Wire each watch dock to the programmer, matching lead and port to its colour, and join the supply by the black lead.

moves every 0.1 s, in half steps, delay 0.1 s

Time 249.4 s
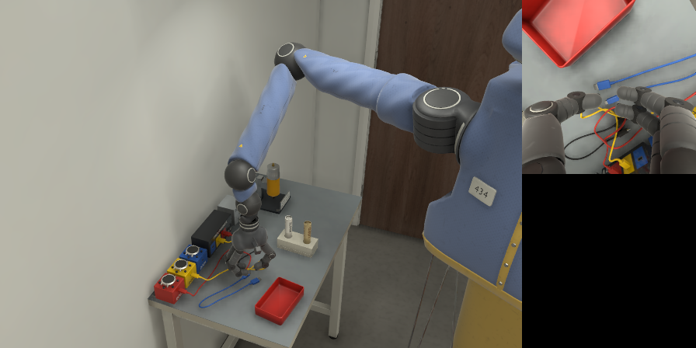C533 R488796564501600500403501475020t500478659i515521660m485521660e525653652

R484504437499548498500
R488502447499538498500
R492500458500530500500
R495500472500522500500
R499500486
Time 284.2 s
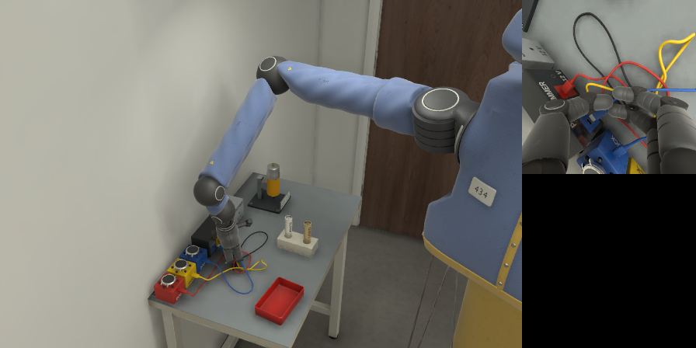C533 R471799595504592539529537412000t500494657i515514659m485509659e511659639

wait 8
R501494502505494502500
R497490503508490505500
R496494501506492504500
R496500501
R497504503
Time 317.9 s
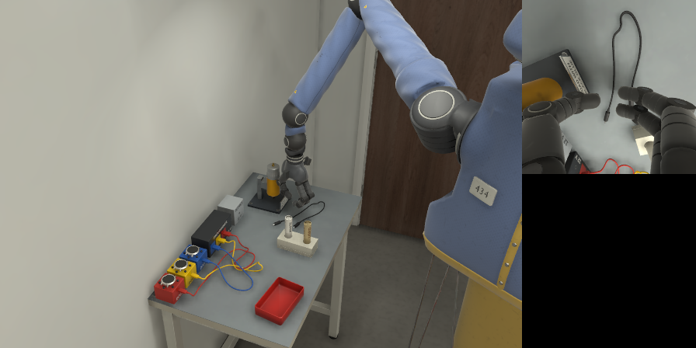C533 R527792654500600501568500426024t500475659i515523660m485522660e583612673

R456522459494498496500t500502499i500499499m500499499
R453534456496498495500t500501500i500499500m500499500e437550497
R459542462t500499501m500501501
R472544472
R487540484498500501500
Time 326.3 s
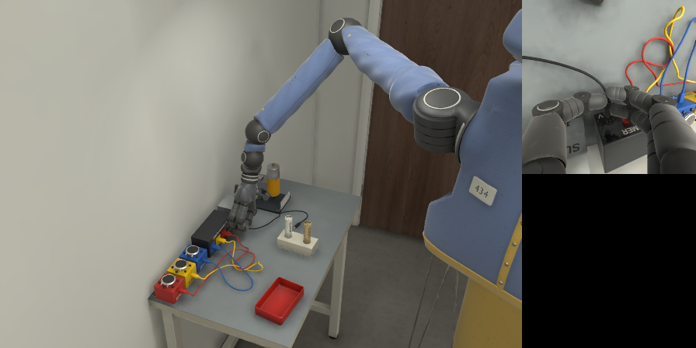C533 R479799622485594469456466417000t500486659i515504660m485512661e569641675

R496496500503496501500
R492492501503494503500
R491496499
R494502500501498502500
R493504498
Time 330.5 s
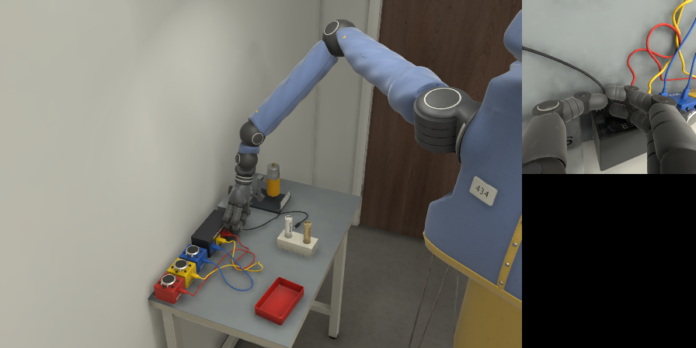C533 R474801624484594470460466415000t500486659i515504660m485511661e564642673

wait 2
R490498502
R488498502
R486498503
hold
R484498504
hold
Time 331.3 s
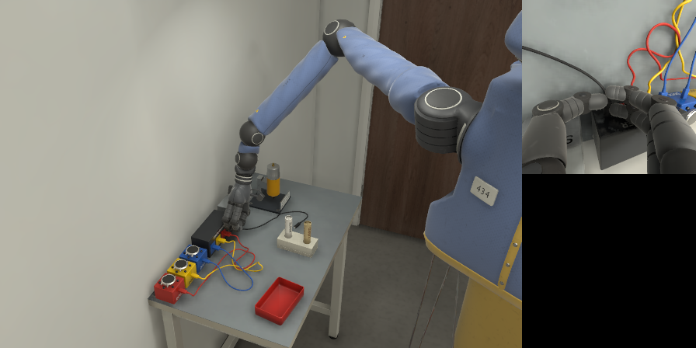C533 R474801624484594470459466415000t500486659i515504660m485511661e564642673

R483498505
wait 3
R483500505
hold
R485500506
hold
hold
R483500505
hold
hold
R488500502t500510494i500494495m500490494
R492500501t500503497i500503498m500498497
R496500500t500494500i500513500m500507499e498510501
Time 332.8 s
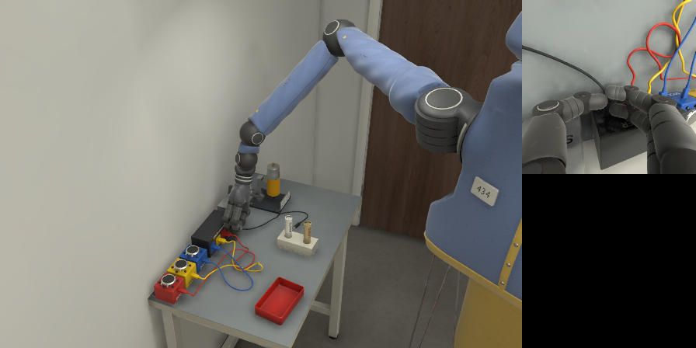C533 R474801624484594470459466415000t500486659i515504660m485511661e563642673

R499498498t500491501i500516501m500509500e495510498
Rt500490501i500516501m500509500
R504496494i500508501m500508500
R505490496t500499500i500502500
R507484497
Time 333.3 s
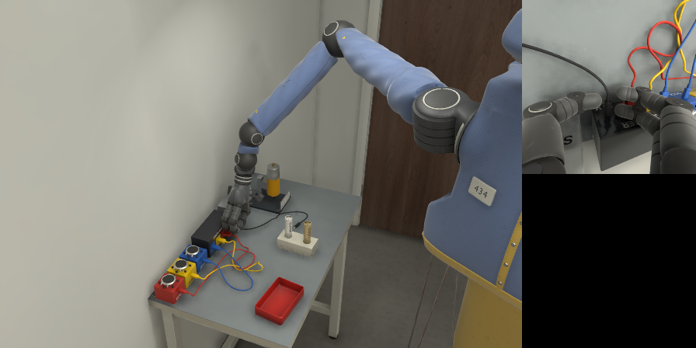C533 R473801624484594470460466415022t500477659i515522660m485521660e564642673

R511478500m500499500
R513470501501500497500m500498500
R520460496510496494500m500497500
R524454491519492488500
R515468494515494490500m500499500
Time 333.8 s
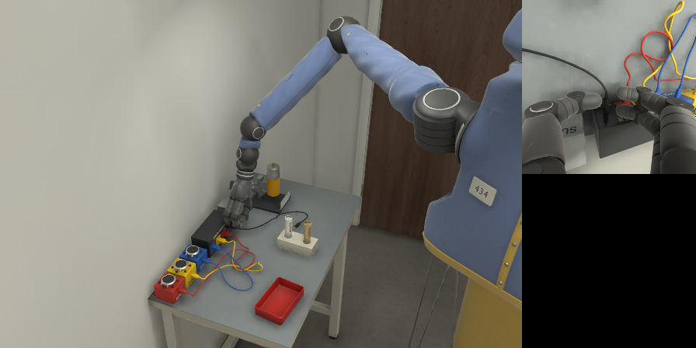C533 R476796624485595471459468414022t500477659i515521660m485522660e568639674

R505488496
hold
hold
R519494510504486499500e497502499
R536488520507472497500e502490499
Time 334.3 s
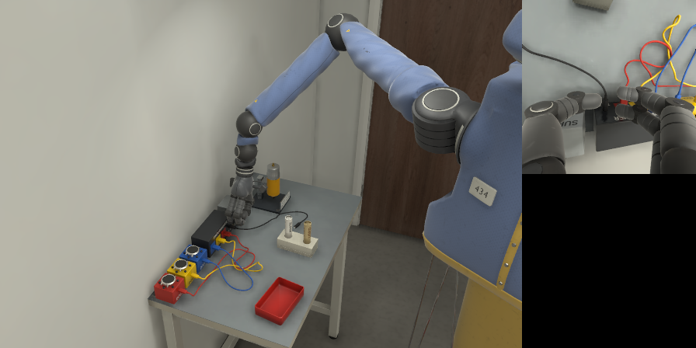C533 R478791623491597479461477411021t500477659i515521660m485521660e566637674

R552486529511464496500e504480499
R562486534512456498500e508474499
R567488534512450498500e513470501
R571492533510448498500e513470499
R573498532511446500500e514468499
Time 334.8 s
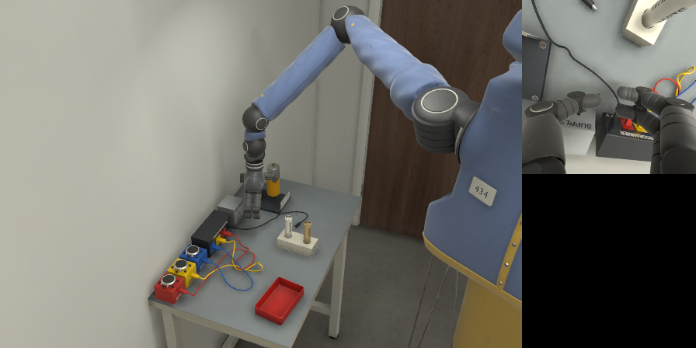C533 R492788632499599486496486401021t500477659i515521660m485521660e571630674

R575500527509446501500e517470500
R577504521506446500500e514474499
R578510519504446500500e514474499
R577514515504446500500e510478498
R574514514504446500500e506478498
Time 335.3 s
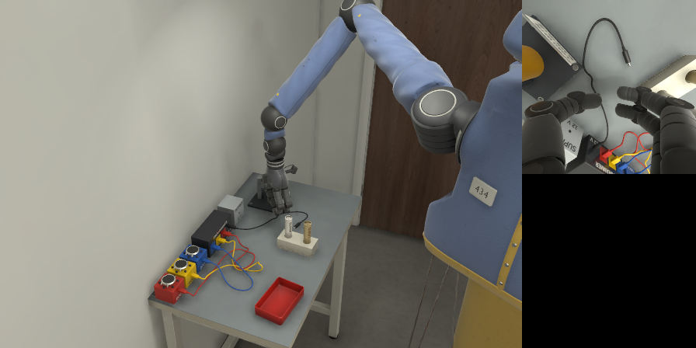C533 R511790639503600493541493409021t500477659i515521660m485521660e577621674

R568516514503446501500e503484497
R561518519500448500500e501488497
R550516517500456500500
R540514514500464500500
R530512510500472500500
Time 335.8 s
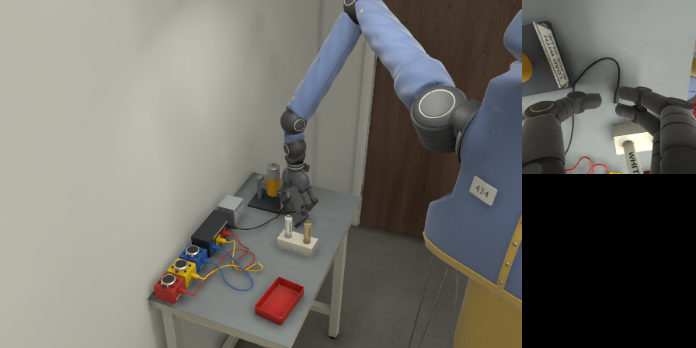C533 R529794644504600497579495440021t500477659i515521660m485521660e579616674

R521510505500478500500
R514504503502488499500
R504500500502496499500
hold
hold
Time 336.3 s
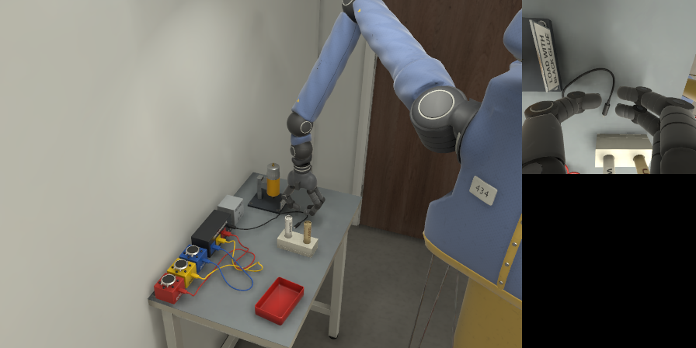C533 R535797647505600498590495457021t500477659i515521660m485521660e578615673

hold
hold
hold
R499498496
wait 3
R495504483498508501500
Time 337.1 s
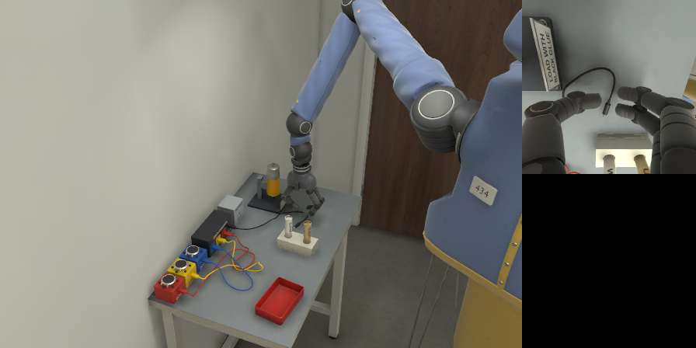C533 R535798646505600498590495457021t500477659i515521660m485521660e578615673

R490512468498514501500e486528503
R488524468500512500500
R491532476
R494530485
R496526491
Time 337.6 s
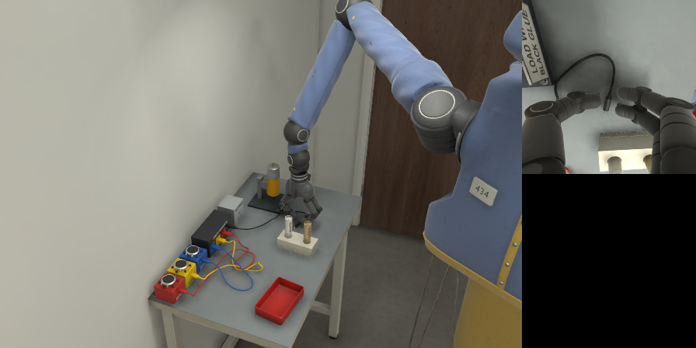C533 R532804640505600497587495450021t500477659i515521660m485521660e573620673

R500520496
R501514497
R502506499
hold
hold
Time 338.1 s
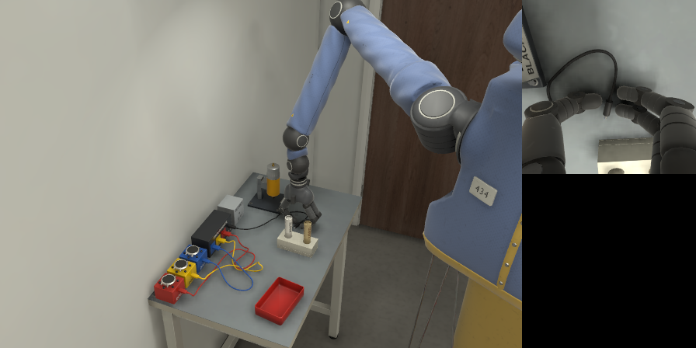C533 R532808640504600498587495450020t500478658i515521660m485521660e569624673

R502498499
R503496501
R503496503
R503498503t500499501
R503500501t500499501
R503502501
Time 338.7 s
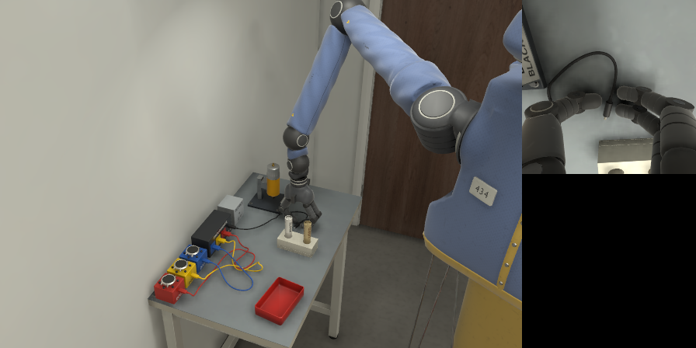C533 R532808640504600497587495450020t500478658i515521660m485521660e569623673

hold
Rt500499502
R502502499
Rt500498502
Rt500502502i500496500m500496500
Rt500504501i500495500m500495500
Ri500495500m500495500
Rt500503500i500495500m500495500
Rt500502501i500495500m500495500
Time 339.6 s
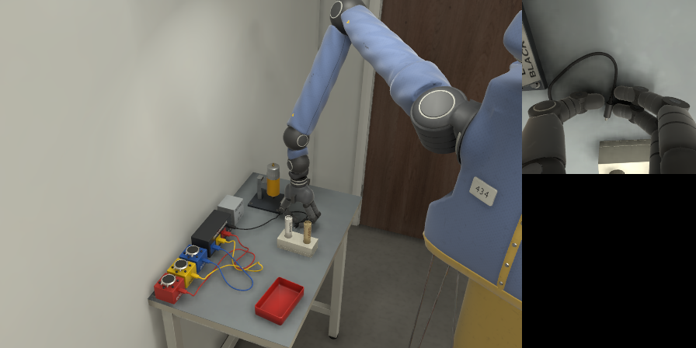C533 R532808641504600498587495450013t500481658i515517660m485517660e569623673

Rt500502501i500495500m500495500
Rt500503501i500495500m500501500
Rt500503501i500495500
Rt500499501i500495500
Ri500495500
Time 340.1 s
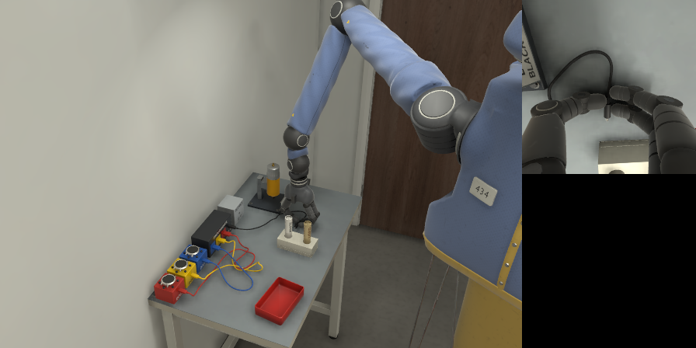C533 R532808641504600498587495450004t500485658i515509660m485515660e569623673

Rt500497501i500495500
Rt500499501i500498500
Rt500503500i500499499m500497499
Ri500499499
Rt500503499
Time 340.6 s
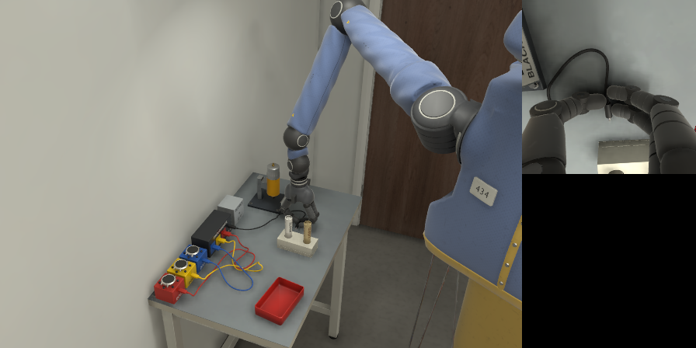C533 R532808641505600498586495450003t500485658i515506660m485514660e569624673

Rt500503499i500498499m500497499
Rt500503499i500497499
Rt500504499
Ri500497498m500496498
hold
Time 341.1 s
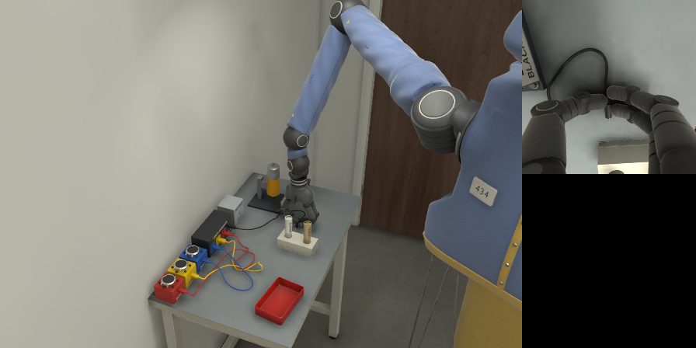C533 R532808641505600497587495450001t500486657i515506660m485514660e569624673

R501494497t500505498i500496498m500495498e503506503
R501488497i500495498
R502480499t500506498m500495498
R501474497t500505498
R501466497t500504498i500496498
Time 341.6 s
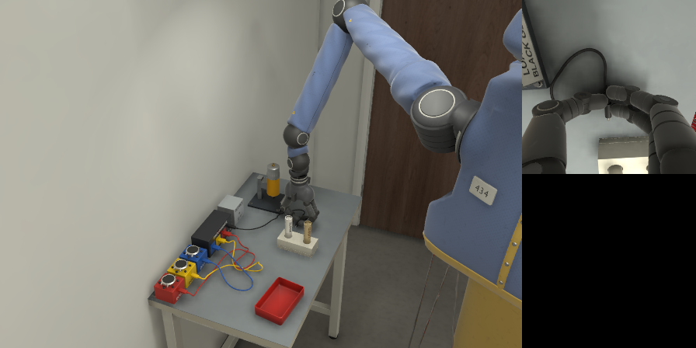C533 R532805641505600497587495450000t500487658i515505660m485513660e571623673

R501464497
R499474498
R499490498
hold
hold
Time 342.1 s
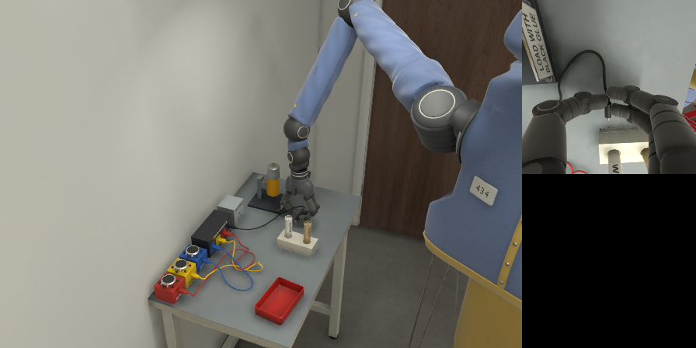C533 R532800641505600497587495450000t500487658i515505660m485513660e575618673

hold
hold
hold
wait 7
R486480497500508500500
R471464496501516502500e514498503
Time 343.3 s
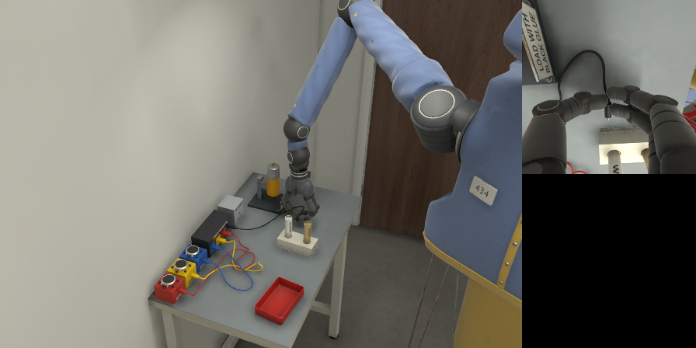C533 R532800640505600497586495450000t500487658i515505660m485513660e575618673

R465464499501530502500e517504504
R465472499500546500500e508510503
R463482497500554500500t500505498e497516503
R460488496503554501500t500506497i500495497m500494497e495522504
R457492495503552501500t500507496i500494496m500493497
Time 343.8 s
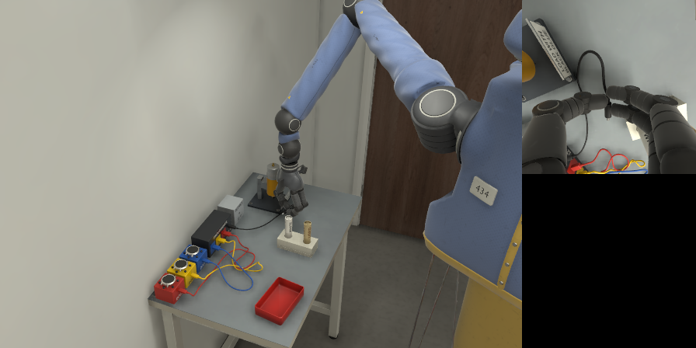C533 R523793640503600497565495424000t500487658i515505660m485513660e579618674

R457494495503554501500t500508496i500493496
R460496496502554499500t500509495m500492496
R460498496502552499500t500510494i500491495m500491495e482530503
R458498497503552501500m500491496
R456498498503554501500
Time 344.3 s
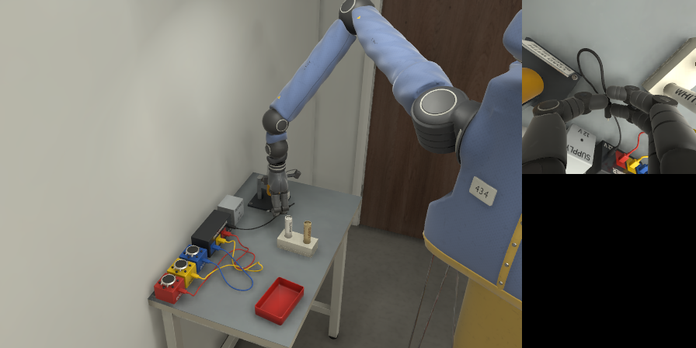C533 R511792640502600498521497402000t500487658i515505660m485513660e576624675

R458502497502554499500
R460504496502554499500m500491496e473532498
R460510496503554501500
R464514497503550501500
R467520498502536499500
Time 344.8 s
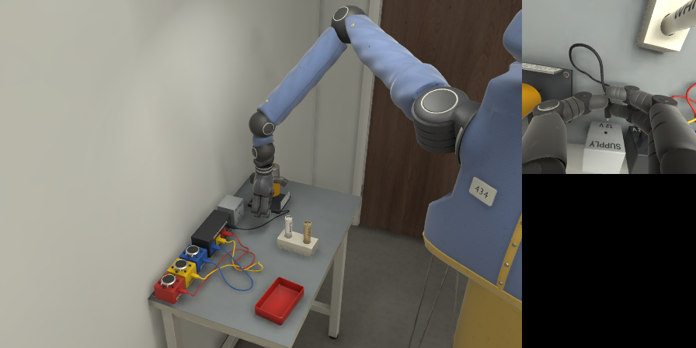C533 R498794639501600499465500406000t500487658i515505660m485512660e571631674

R471522496500520500500
R481514496
R495502498t500507496i500494496m500493497
Rt500504498i500496498m500496498
hold
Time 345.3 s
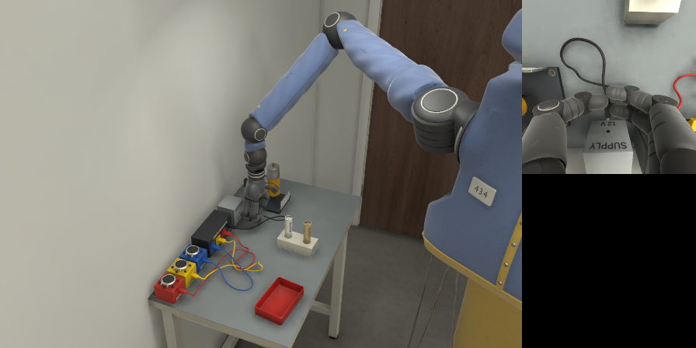C533 R493798639501600499453500412000t500487658i515505660m485512660e564635673

hold
hold
R503498501
R504498500500502500500
hold
R502496499
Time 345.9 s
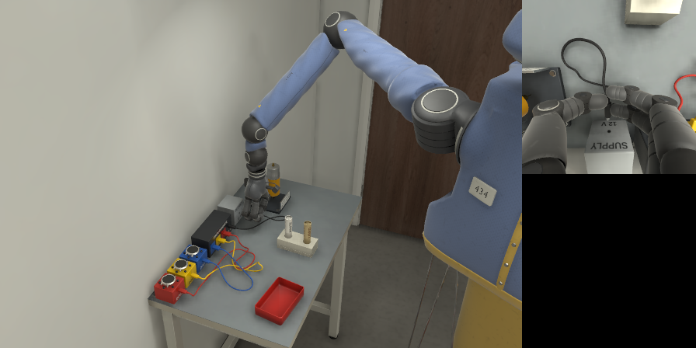C533 R493798639501600499453500412000t500487658i515505660m485513660e565635673

hold
hold
R486500503
R473502508500498500500
R475504508
R483502507
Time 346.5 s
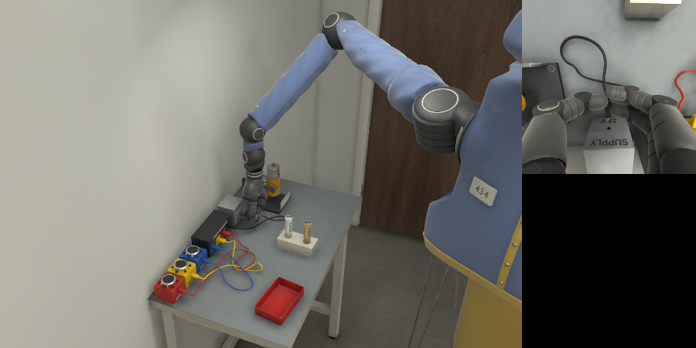C533 R490799640501600499453500412000t500487658i515505660m485513660e562636672

R493498503502500499500
hold
hold
hold
R496496501486498508500e523506508
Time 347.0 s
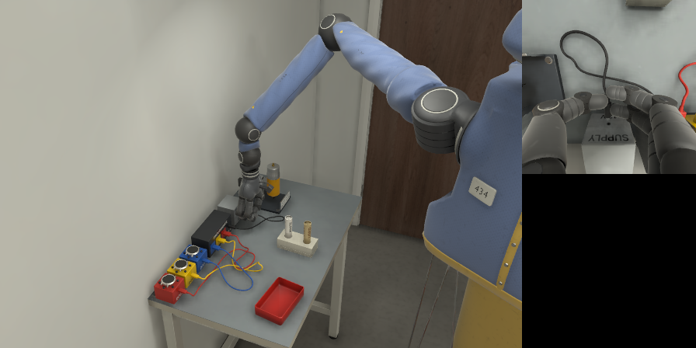C533 R488799641502600500453501412000t500487658i515505660m485513660e560636671

R491494505475496512500
R495496508480498510500t500505497m500495498
R495500504
R494504500
R493504498
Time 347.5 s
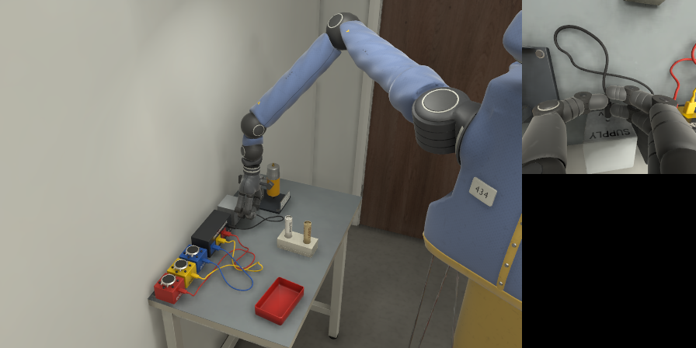C533 R486799642496599488455487412000t500487658i515505660m485513660e566637674

R495504498
R496504500
R496502501
R498502501
Ri500495497
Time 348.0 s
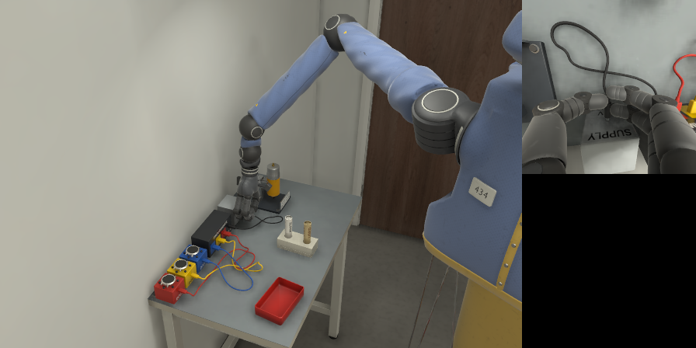C533 R484801642496599487455487412000t500487658i515505660m485513660e565637673

Rt500507497i500494497m500494498
Rt500508496i500493496m500493497
Rt500509495
Rt500510494i500492495m500491496
R500498500i500491494
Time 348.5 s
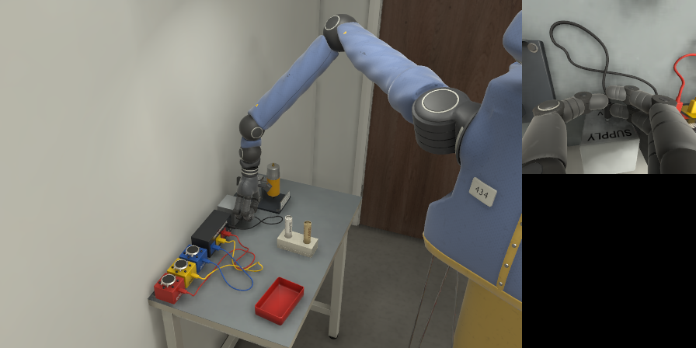C533 R484801642496599487455487412000t500487658i515504661m485512660e564638673

R498500501
R498502501t500511494m500491496
hold
hold
R498498501
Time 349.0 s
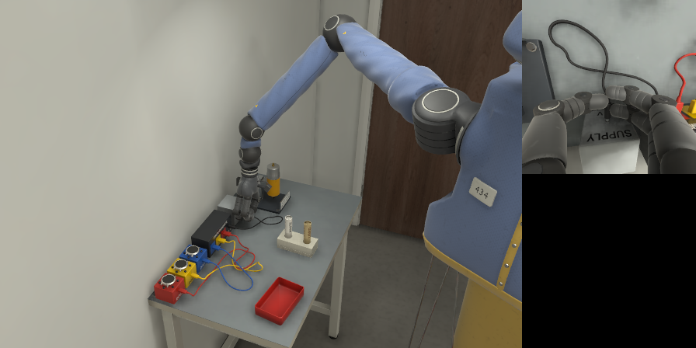C533 R484802642496599488455487412000t500487658i515504661m485512660e564638673

R496496500
R494496502
R494496502
R493496503
R491496504
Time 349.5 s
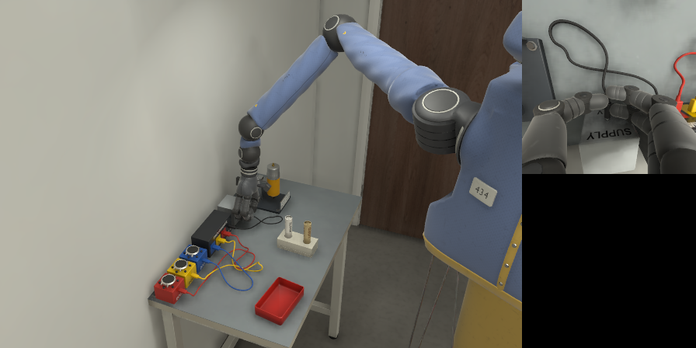C533 R484801642496599487455487412000t500487659i515504661m485512660e564638673

R491496504
R489496504
R490498502
R490498502
hold
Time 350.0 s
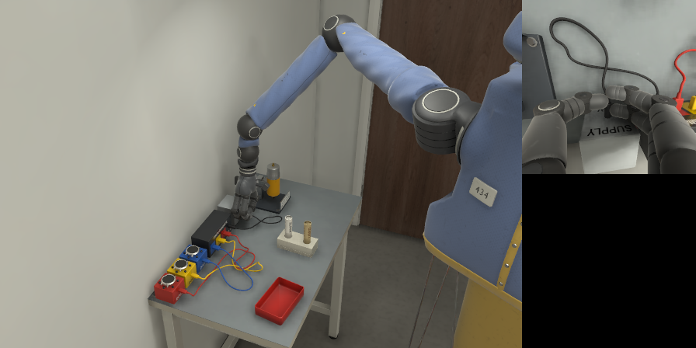C533 R483801643496599487455487412000t500487659i515504661m485512660e563638673

R490498502
hold
hold
R488498502
hold
R486498503
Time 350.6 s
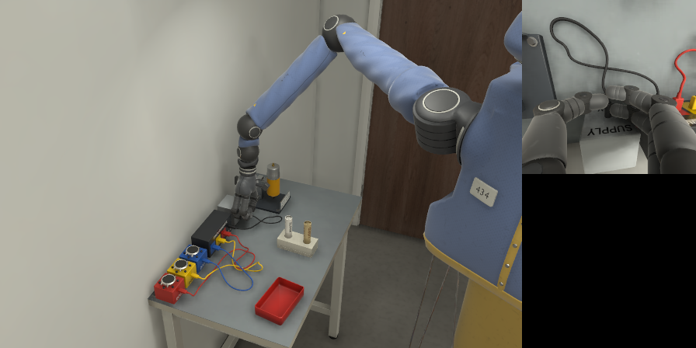C533 R483801643496599488455487412000t500487659i515504660m485512660e563638672

hold
hold
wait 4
R489498500t500508495i500495496m500493497
R494498500t500496501i500510503m500506503
R497500499t500480507i500527508m500522508
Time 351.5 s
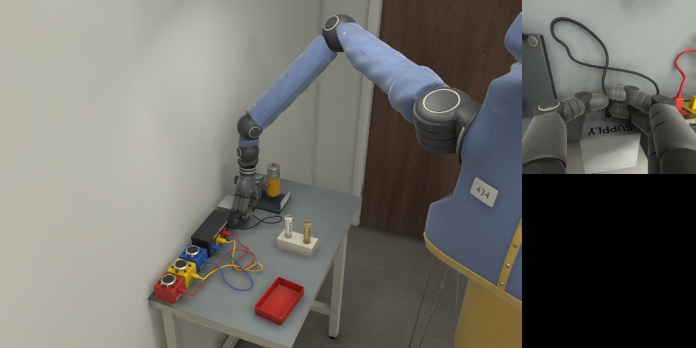C533 R483801643496599488455487412000t500487659i515504660m485512660e563638672

R499500498t500476509i500529509m500527509
R503498497t500475506i500528505m500525506
Rt500487502i500516502m500518503
R502490495i500508500m500512501
R505484496t500499500m500508500
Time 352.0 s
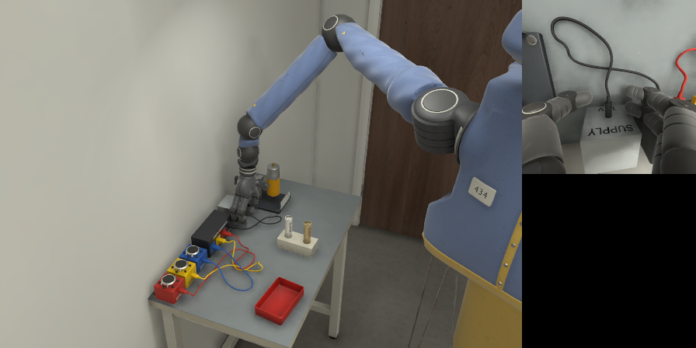C533 R482802644495599487455487412053t500462667i515536669m485538669e563638673

R509476496m500504500e510502505
R512466498500498500500m500497500
R513456490502488499500t500499500m500494499
R514450482506476500500
R513440478508464499500t500499501
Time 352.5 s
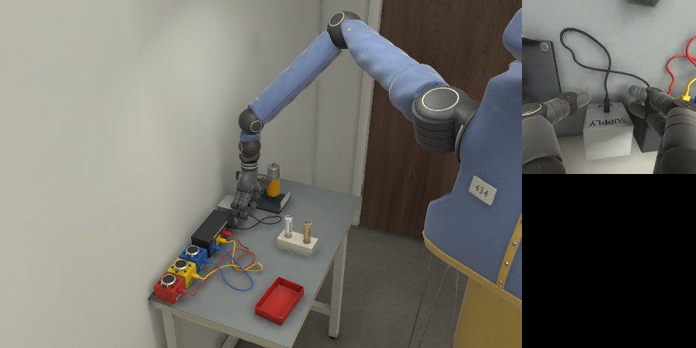C533 R484796643496599488457487411061t500459667i515540669m485545670e568635674

R513432473508456499500e503474497
R511434472508450499500e501480497
R505438474508448499500e497484497
R501442474506446500500
R495444472506446500500
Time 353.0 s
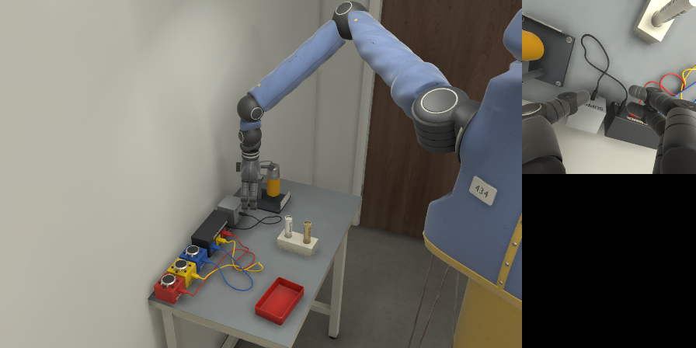C533 R487778636499600495498495400061t500457668i515540669m485541669e571627674

R491450471506448500500
R487456473504450500500
R487466477504456499500e481500495
R488476481502464499500
R488484485500472500500
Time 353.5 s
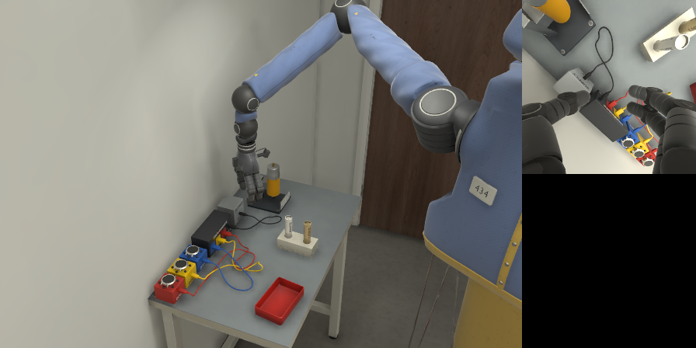C533 R485766630500600499545499411061t500457668i515540669m485541669e569623672

R491488488501478502500
R495492493501488502500
hold
hold
hold
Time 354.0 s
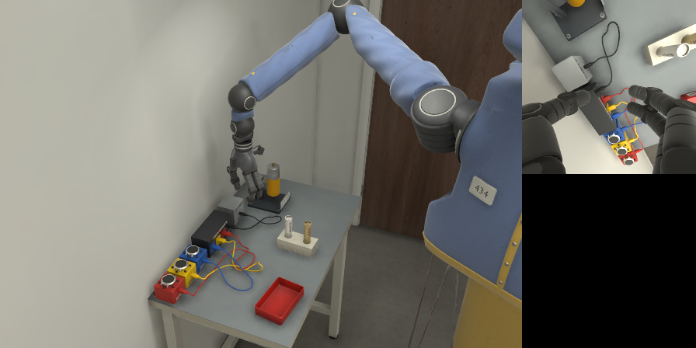C533 R482764628500600499559500420061t500458668i515540669m485541669e567622672

hold
hold
hold
hold
hold
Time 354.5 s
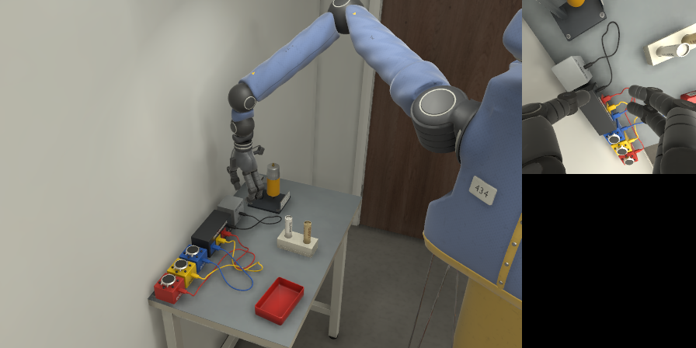C533 R482764628500600499559500419061t500458668i515540669m485541669e567622672

hold
hold
hold
hold
hold
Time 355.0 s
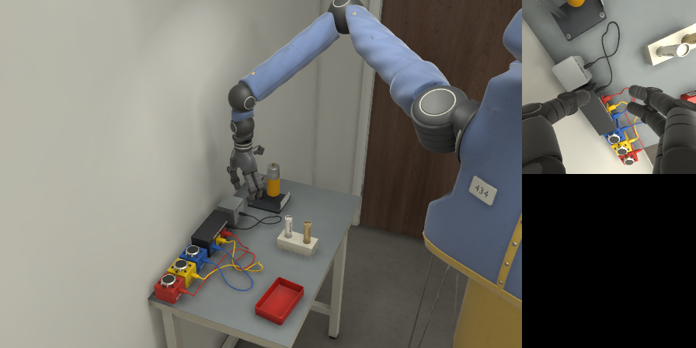C533 R482764628500600499559500419061t500458668i515540669m485541669e567622672

done
